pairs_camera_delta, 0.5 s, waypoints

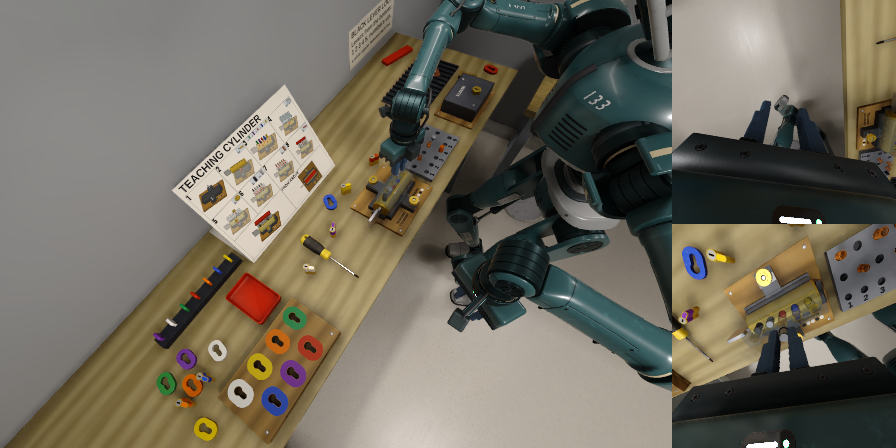R 168 -152 822, 7 46 88, 75 -61 26, 12. L 256 155 586, 7 47 88, -44 -78 45, 36. Base. Camera 823, -7 -46 -88

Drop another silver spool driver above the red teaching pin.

R: position x=-2 y=+3 z=+7 rotation rx=+0.1 ry=+0.0 rz=+0.7 grip=-12 | L: position x=+0 y=-1 z=+0 | base forward=+0 left=+0 turn_left=+0.0
